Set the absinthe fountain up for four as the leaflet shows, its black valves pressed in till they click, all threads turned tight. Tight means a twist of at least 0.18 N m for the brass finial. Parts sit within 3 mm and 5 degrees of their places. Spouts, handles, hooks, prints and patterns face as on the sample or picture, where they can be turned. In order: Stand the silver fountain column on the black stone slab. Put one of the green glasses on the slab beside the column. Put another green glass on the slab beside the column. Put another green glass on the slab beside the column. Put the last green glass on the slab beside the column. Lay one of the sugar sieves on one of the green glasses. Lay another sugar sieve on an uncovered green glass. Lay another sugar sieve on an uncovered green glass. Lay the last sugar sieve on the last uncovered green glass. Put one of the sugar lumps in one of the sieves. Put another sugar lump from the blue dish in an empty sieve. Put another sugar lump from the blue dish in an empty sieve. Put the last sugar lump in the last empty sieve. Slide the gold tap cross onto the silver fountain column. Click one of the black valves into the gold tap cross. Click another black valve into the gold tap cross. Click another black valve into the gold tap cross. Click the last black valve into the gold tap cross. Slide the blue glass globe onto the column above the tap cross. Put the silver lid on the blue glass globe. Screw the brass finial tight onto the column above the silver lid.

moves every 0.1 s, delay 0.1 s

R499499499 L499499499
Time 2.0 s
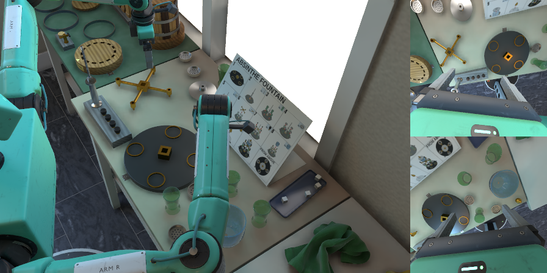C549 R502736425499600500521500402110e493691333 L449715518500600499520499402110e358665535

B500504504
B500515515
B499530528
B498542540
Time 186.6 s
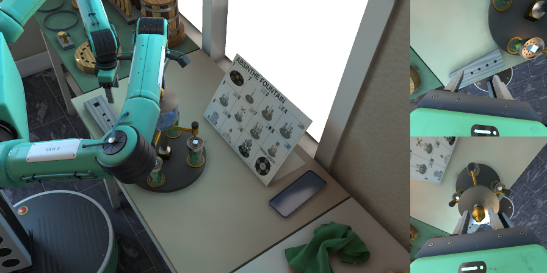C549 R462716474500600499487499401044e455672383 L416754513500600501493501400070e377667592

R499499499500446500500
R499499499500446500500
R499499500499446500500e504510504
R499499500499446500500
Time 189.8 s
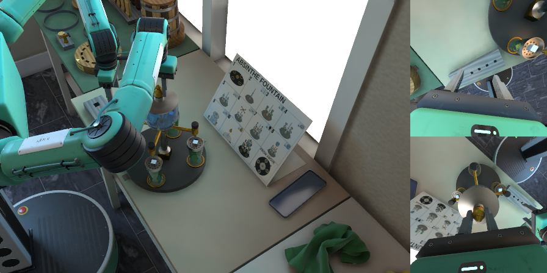C549 R462716474499600499404499527028e450660383 L416754513500600501493501400070e377667592

R500499499500554499500
R499499499500554499500
R499499499500554499500e490484505
R500499499499554499500
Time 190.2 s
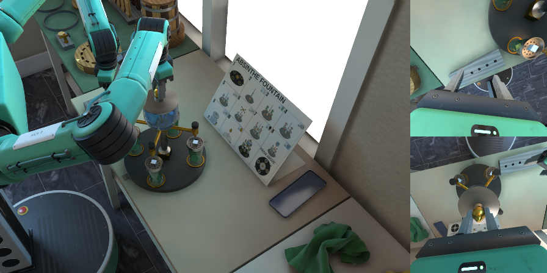C549 R462716474499600500454500589028e446654383 L416754513500600501493501400070e377667592

R500499499499554499500
R500499499499554499500e489482508
R499499499499554499500
R499499499499554499500
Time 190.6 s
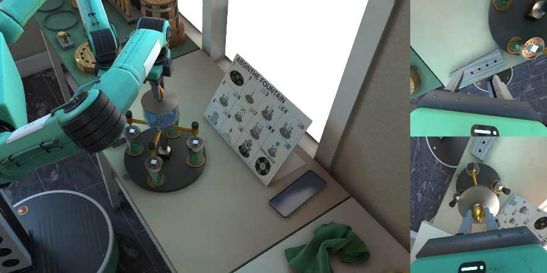C549 R462716474499600500534501594028e441646385 L416754513500600501493501400070e377667592

R499499499500554499500
R499499499500554500500e485481511
R499499499500553500500
R499499499500550499500
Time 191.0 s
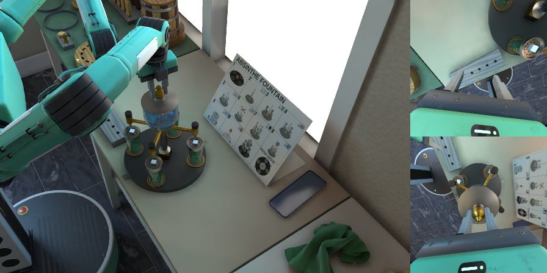C549 R462716474499600500592501539028e435638388 L416754513500600501493501400070e377667592

R499499499500531499500
R499499499500511500500
hold
hold
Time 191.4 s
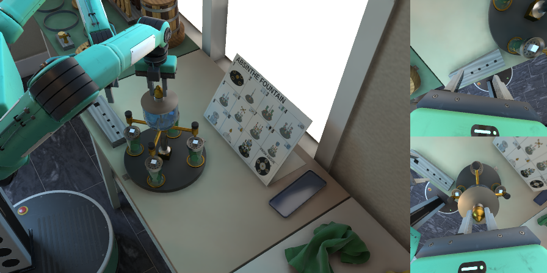C549 R462716474499600499600501491028e430633391 L416754513500600501493501400070e377667592

hold
R499499499500499499516
hold
R499499499500500500500
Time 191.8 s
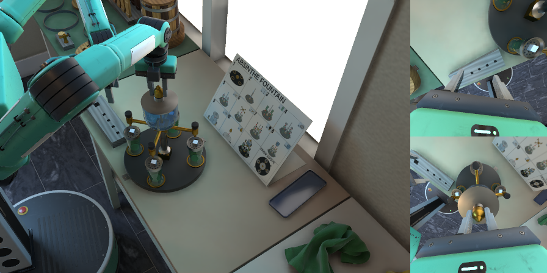C549 R462716474499600500600500492038e430633390 L416754513500600501493501400070e377667592

hold
R499499500500496500500
R499499500500477500500
R499500500499457500500
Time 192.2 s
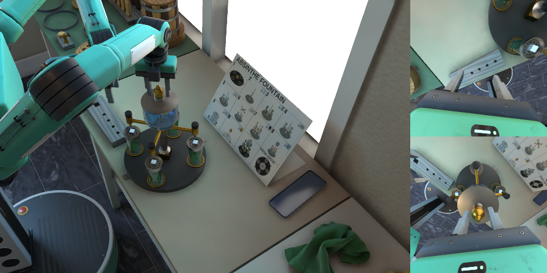C549 R462716474499600500600501492044e430633390 L416754513500600501493501400070e377667592

R500500499499448500500
R500499499500446501500
R499499499500446501500e515519493
R499500500500446500500
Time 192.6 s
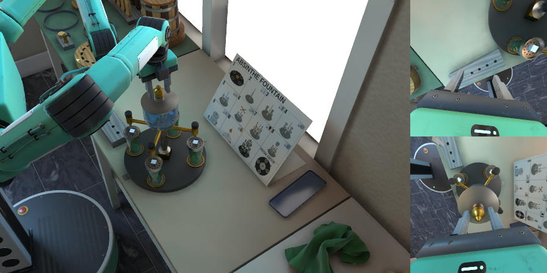C549 R462716474499600499578501562044e437642386 L416754513500600501493501400070e377667592

R498499500500446500500
R499499500500446500500
R499500500500447500500e512517498
R499500500500446501500
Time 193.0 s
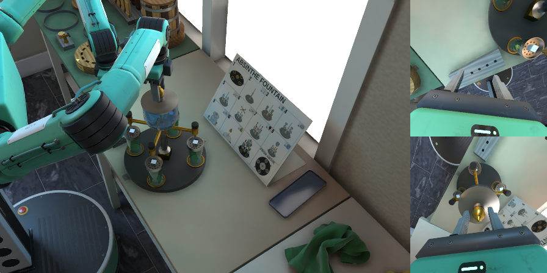C549 R462716474500600499508501600044e443649384 L416754513500600501493501400070e377667592

R498499500500446501500
R499499500500446500500e509515499
R499499500500446500500
R498499500500446500500
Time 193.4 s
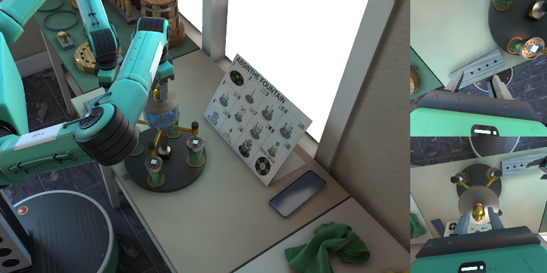C549 R462716474499600499432500574044e447656383 L416754513500600501493501400070e377667592

R498499500500447501500e509515501
R499500500500447501500
R499500499500446500500
R498499499500446500500e506513501
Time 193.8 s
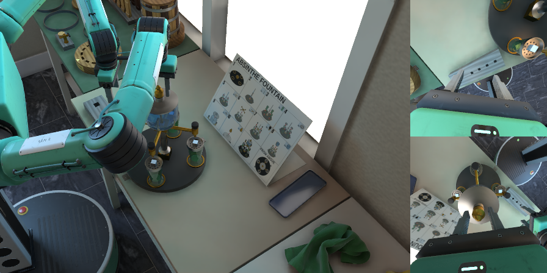C549 R462716475499600499400499501044e451663383 L416754513500600501493501400070e377667592

R498499500500446500500
R498499500500446500500
R499499499500446501500e506512502
R499499499499446501500
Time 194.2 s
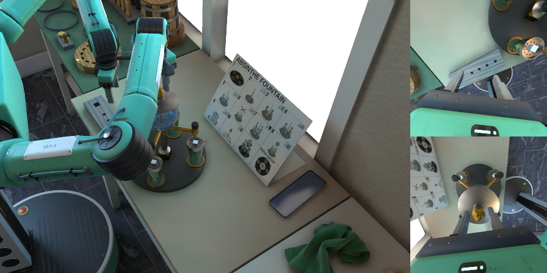C549 R462716474500600499431499427044e454669382 L416754513500600501493501400070e377667592

R499499500500446500500
R498500500500446500500e505512503
R498500499500446500500
R499499499500446500500
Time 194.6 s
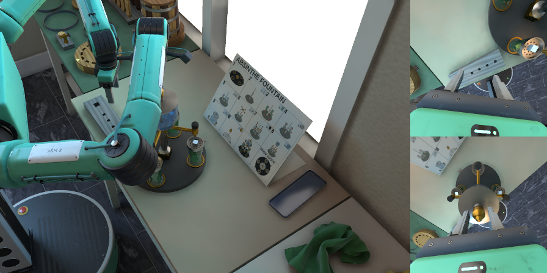C549 R462716474499600499507499400044e456674383 L416754513500600501493501400070e377667592

R499499499500446501500e504511504
R499499500500446501500
R499499500500446500500
R499499500500450500500e503508503
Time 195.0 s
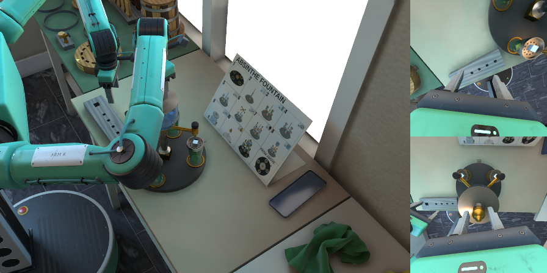C549 R462716474499600500578501437044e457679384 L416754513500600501493501400070e377667592

R499499499499469500500
hold
hold
hold
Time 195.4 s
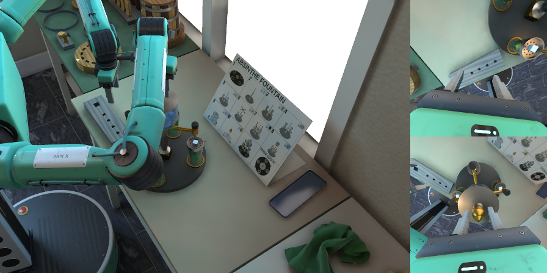C549 R462716474499600499598501480044e458681384 L416754513500600501493501400070e377667592

R499499500501500500476
hold
hold
hold
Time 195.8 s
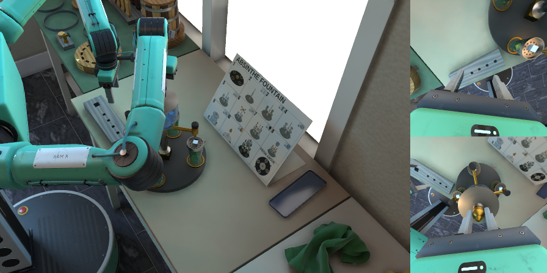C549 R462716474499600500598501480028e458681384 L416754513500600501493501400070e377667592

R498500500500512500500
R498500500500534499492
R498500500500549499500
R499500500500554500500e497490500
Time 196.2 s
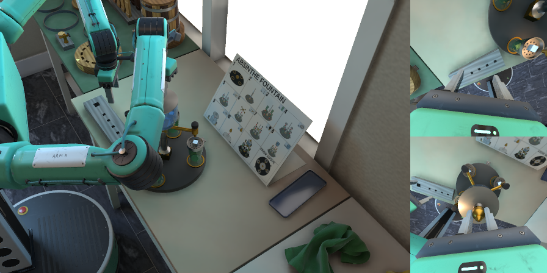C549 R462716474499600500586500449028e458680384 L416754513500600501493501400070e377667592

R499500500500554500500
R499500499500554499500
R499500500500554499500e496489500
R499500500499555500500
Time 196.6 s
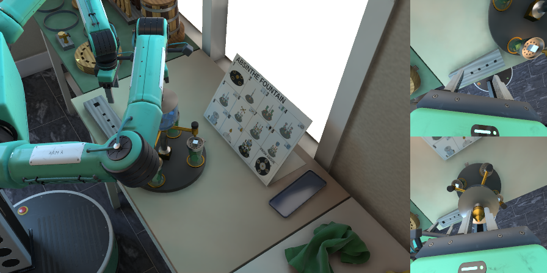C549 R462716474499600500521500402028e456676383 L416754513500600501493501400070e377667592

R499500500499554500500
R499500500499554499500e496488501
R499500499499554499500
R499500500500554500500
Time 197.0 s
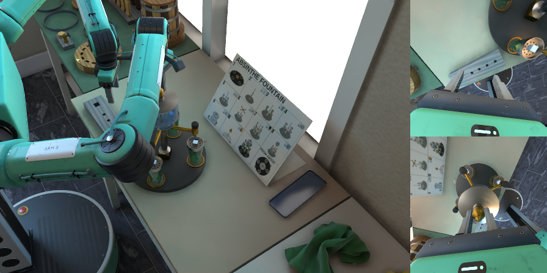C549 R462716475500600499442499418028e454670383 L416754513500600501493501400070e377667592

R499500500500554500500e495488501
R499500500500555500500
R499500500500555499500
R499500500500554499500e493486502
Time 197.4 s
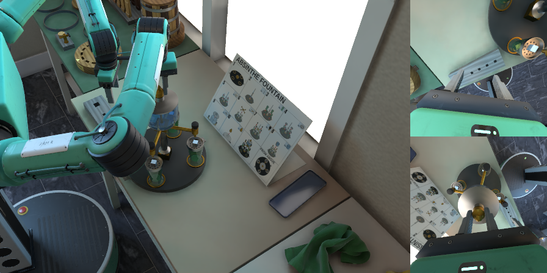C549 R462716474499600499401499488028e452664382 L416754513500600501493501400070e377667592

R500500500500554500500
R500500499500554499500
R499500499500554499500e492485503
R500500499500554499500
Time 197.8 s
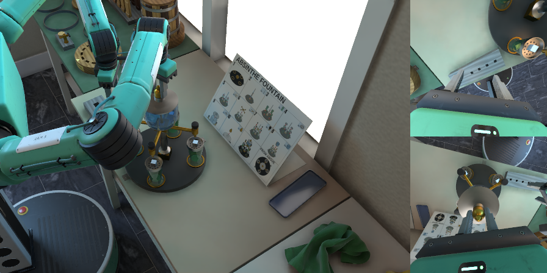C549 R462716474499600500423499564028e449659383 L416754513500600501493501400070e377667592

R500500500499554499500
R500500499499555499500e491484506
R500500499499554499500
R499500499499554499500
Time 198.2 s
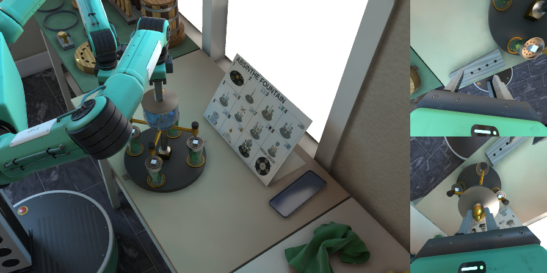C549 R462716474499600500496500600028e444652383 L416754513500600501493501400070e377667592

R499500499499554499500e488482508
R499500499500554500500
R499500499500554500500
R499500499499554500500
